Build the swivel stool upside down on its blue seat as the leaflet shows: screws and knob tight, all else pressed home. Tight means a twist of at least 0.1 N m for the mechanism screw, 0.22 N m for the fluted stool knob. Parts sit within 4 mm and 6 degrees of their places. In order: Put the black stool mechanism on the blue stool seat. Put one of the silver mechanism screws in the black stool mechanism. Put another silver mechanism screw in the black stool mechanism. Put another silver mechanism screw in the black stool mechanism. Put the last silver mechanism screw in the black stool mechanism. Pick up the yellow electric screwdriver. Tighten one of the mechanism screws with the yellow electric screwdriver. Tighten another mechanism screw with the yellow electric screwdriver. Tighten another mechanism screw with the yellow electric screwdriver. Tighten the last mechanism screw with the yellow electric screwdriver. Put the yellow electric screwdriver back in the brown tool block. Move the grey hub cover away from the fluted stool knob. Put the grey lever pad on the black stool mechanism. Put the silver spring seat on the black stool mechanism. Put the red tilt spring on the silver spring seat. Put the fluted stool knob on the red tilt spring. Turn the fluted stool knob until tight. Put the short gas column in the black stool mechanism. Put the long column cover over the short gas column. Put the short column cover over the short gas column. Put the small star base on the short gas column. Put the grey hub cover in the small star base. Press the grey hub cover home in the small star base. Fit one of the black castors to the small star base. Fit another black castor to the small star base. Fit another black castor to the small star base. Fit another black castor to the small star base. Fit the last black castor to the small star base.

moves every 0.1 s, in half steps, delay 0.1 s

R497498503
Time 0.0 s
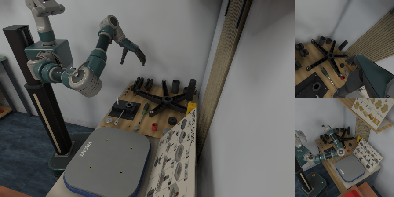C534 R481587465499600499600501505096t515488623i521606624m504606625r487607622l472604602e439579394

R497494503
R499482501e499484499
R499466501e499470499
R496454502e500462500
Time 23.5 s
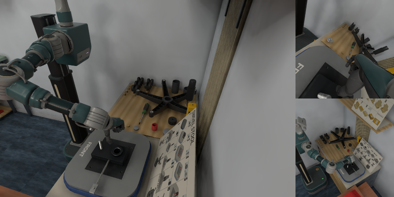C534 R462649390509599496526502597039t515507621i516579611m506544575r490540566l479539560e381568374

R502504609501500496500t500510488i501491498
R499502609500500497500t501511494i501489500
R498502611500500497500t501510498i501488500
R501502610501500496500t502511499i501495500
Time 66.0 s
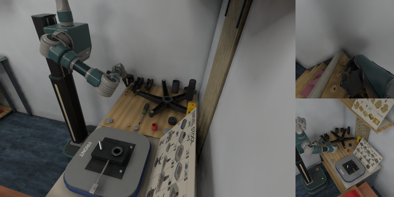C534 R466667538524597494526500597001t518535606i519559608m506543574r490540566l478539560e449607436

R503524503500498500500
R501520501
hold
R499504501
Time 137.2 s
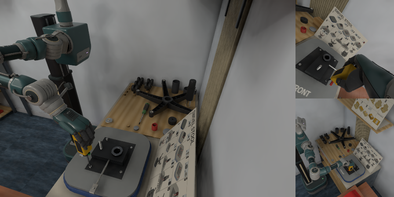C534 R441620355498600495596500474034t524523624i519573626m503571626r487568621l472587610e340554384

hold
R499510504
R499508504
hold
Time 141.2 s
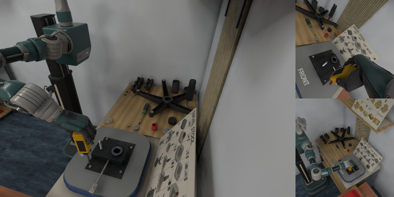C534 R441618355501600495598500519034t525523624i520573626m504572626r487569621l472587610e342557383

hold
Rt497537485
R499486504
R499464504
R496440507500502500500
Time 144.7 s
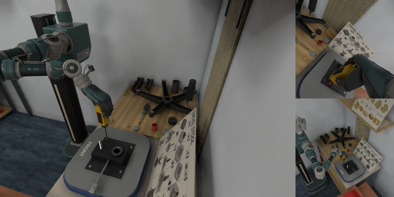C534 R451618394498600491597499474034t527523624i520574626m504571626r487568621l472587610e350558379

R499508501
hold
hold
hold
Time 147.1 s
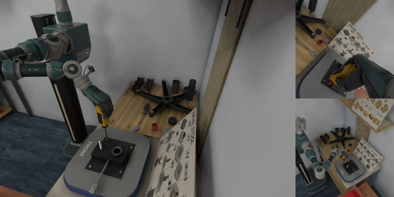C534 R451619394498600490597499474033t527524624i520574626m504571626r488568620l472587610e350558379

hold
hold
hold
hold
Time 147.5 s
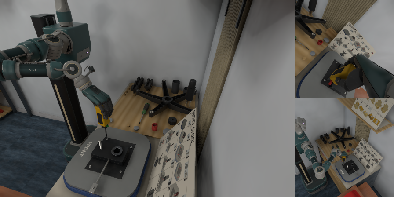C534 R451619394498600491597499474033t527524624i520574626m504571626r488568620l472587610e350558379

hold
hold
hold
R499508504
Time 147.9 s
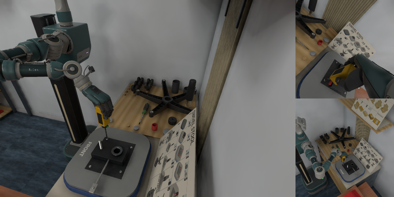C534 R451619394498600491597499474033t527524624i520574626m504571626r488568620l472587610e350558379

hold
hold
hold
hold
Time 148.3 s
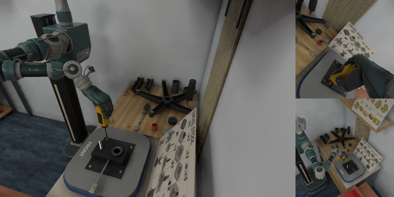C534 R451619394498600490597499474033t527524624i520574626m504571626r488568620l472587610e351558379

hold
hold
hold
hold
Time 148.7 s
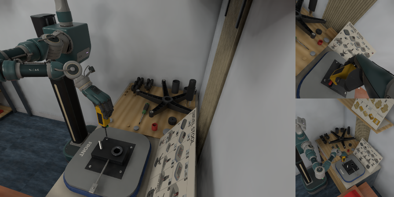C534 R451619394498600490597499474033t527524624i520574626m504571626r488568620l472587610e351558379

R499508501
hold
hold
R497506503
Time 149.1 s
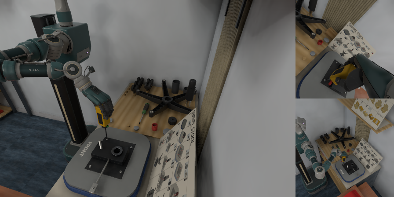C534 R451620394498600490597499474033t527524624i520574626m504571626r488568620l472587610e351558379

hold
R497508503
Rt495536486m500490497
hold
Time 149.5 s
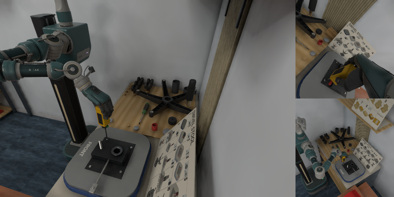C534 R451620394498600490597499474033t527524624i520574626m504571626r488568620l472587610e350558379

R499506501
hold
R499508501
hold
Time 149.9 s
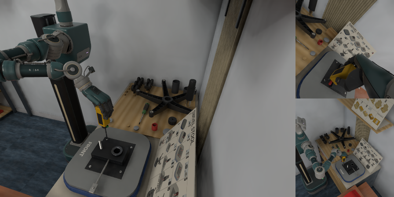C534 R451620394498600491597499474033t527524624i520574626m503571626r488568620l472587610e350558379

hold
hold
hold
hold
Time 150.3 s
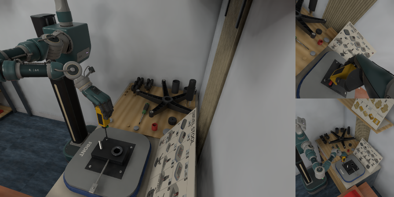C534 R451620394498600491597499474034t526523624i520574626m503571626r488568621l472587610e350558379

hold
hold
hold
R499500501t503538485i499479494r500494498
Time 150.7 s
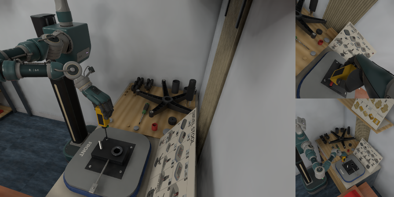C534 R451620394498600491597499475035t521522624i521572626m504572626r487571621l472587610e350558379

R497496500500500503500t508540484i499481494
R499490499500494500500t513541483i499483495m500489496r500493498
R499486499500486500500t516542483i499485495
R499484501499480499500t516542483
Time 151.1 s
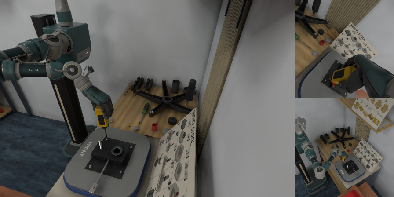C534 R451620394498600491598500479036t514519624i522569625m505572626r487573621l472587610e350558379

R499486501499480499500t515542482i498483495
R500484503499480499500
R500484506500480500500t511541483i498480495
R500484506500480500500t498539485i499478494m500488496r501496500
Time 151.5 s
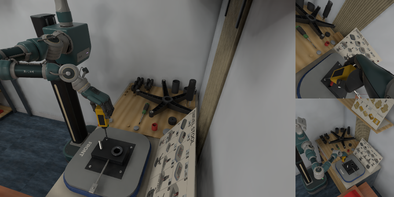C534 R451619394499600491600500496036t521521624i521572625m505573626r487571621l472587610e348556380

R499484504499478499500
R497482503499478499500
R495494503501480501500t498537485r501495499
R499500501501488501500
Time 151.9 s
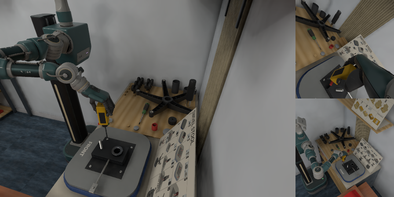C534 R451617394502600490599500513035t522523624i520573626m504573626r487570621l472587610e347555381

hold
hold
hold
hold
R497498503
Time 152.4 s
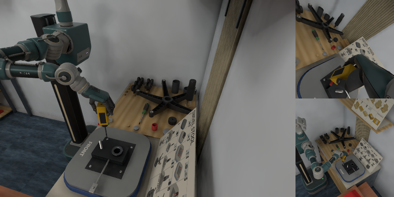C534 R451617394502600491598500519035t522523624i520573626m504573626r487570621l472587610e347555381

hold
hold
R499474504
R504450504499500499500
R525432509499502499500
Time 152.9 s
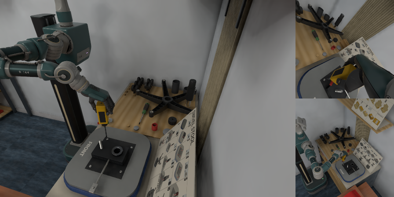C534 R451614394502600491598500519035t522523624i520573626m504572626r487570621l472587610e346555381

R547434513499504499500
R576454517499508499500t500537485
R595480520500512500500
R603492522500514500500
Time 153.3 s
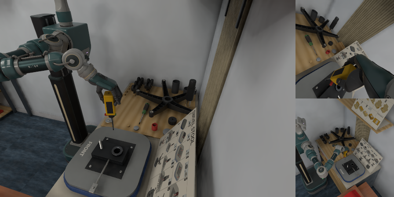C534 R463604396502599490599499514035t523523624i520573626m504572626r487570621l472587610e356561377

R602494524499514499500e618554490
R602494524499514499500e619542502
R600496523499514499500e612532509
R600498523499514499500e610528518
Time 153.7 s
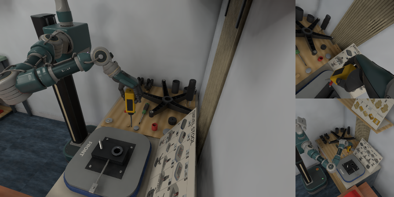C534 R486603400501600490600499504035t524523624i520573626m504572626r487569621l472587610e383573375

R600496523497512497500
R600494523497512497500
R600496523499514499500
R602496521499514499500
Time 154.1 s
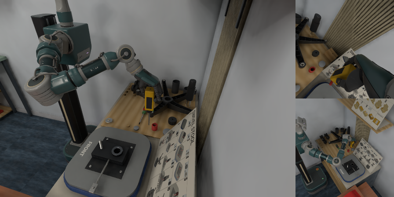C534 R505603404501599489600499496035t524523624i520573626m504572626r487569621l472587610e407578380

R602496521499514499500
R599496521497514497500
R599496521497512497500
R602494521497512497500
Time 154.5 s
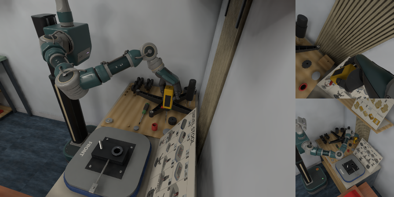C534 R530603409499599489599499484035t524523624i520573626m504572626r487569621l472587610e428578391

R602494521499514499500e584472580
R599498521499514499500e579468589
R592502517497512497500e571468595
R566522513497508497500
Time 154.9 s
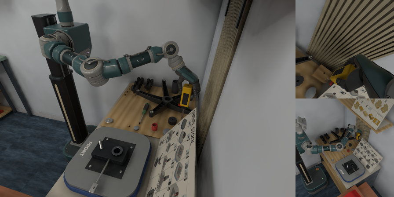C534 R549603412498599489597499475034t524523624i520573626m504572626r487569621l472587610e446573408

R539538508497506497500
R516544501
R501536499
R496520499
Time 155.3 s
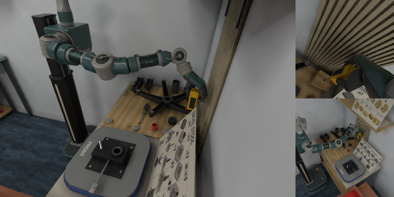C534 R559611414498599488596498471034t524523624i520573626m504572626r487569621l472587610e454572420

hold
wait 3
Rt497537485i500476493r501495499
hold
hold
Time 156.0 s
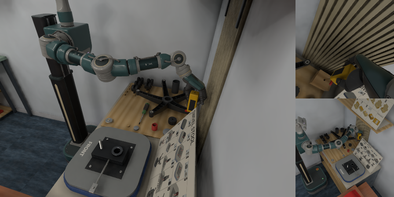C534 R559613413499599488596498471034t524523624i520573626m504572626r487569621l472587610e453574419

hold
R497498503
R500502500
R500504500501500501500
R497504500
R496500502
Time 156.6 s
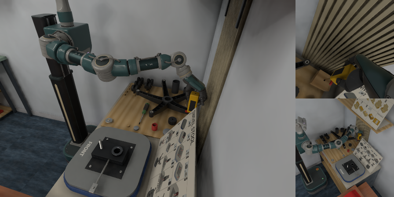C534 R560614413498599488596498471034t524523624i520573626m504572626r487569621l472587610e454574420

R496500502
R497502503
R497502503
R497502503
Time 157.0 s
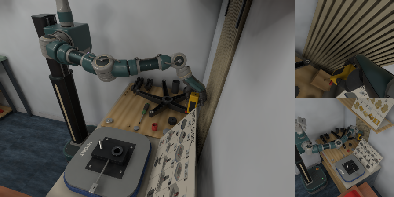C534 R560615413498599488596499471034t524523624i520573626m504572626r487569621l472587610e454575420

R496502502
hold
R496500502
R496500504
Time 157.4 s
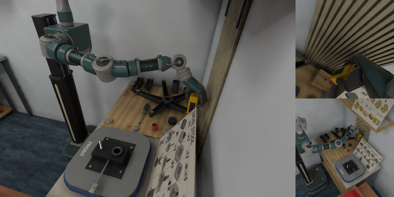C534 R560616413498599488596499471034t524523624i520573626m504572626r487569621l472587610e454575420

hold
hold
hold
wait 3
R495496503
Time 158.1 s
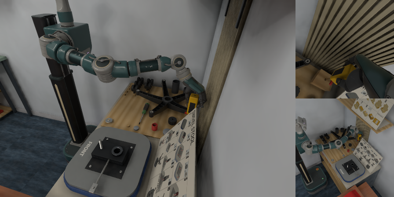C534 R559617413498599488596499471034t524523624i520573626m504572626r487569621l472587610e454575420

hold
hold
R497496503
R497498503
R497514503
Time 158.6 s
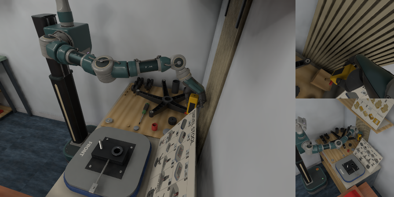C534 R559617413498599488596499471034t524523624i520573626m504572626r487569621l472587610e453576420

R497532503t496537485r501494498
R497542503
R497540503
R495534503
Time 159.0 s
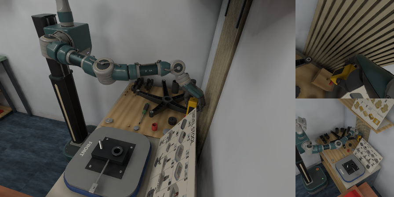C534 R559624413498599488596499471034t524523624i520573626m504572626r487569621l472587610e453578420

R496524502
R496516502
R497510503
R497504503
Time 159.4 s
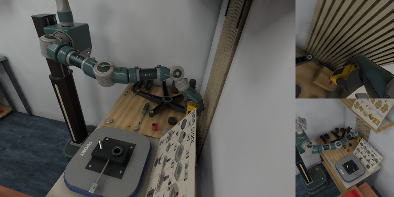C534 R559630413498599488596499471034t524523624i520573626m504572626r487569621l472587610e453582421

R496502504
hold
R497500503
hold
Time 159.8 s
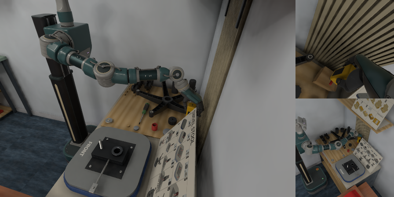C534 R559631413498599488596498471034t524523624i520573626m504572626r487569621l472587610e453582421

hold
R496500502t497528491i500482496m500492498r500496499
Rt498510498i500494499m500497499r500499500
Rt500499500i500501500m500501500r500501500
Rt500499500i500501500r500502500l500502500
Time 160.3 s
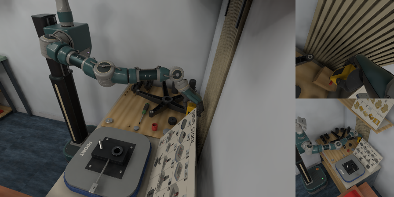C534 R559631413498599488596498471036t524522624i520574626m504572626r487569621l472587610e453582422

Rt500499500i500502500m500502500r500502500l500502499
Rt499499500i500502500m500502500r500503500l500503499
Rt498494500i500505500m500506500r500506500l501504499
Rt495489500i500509500m500510500r501511500l500510496
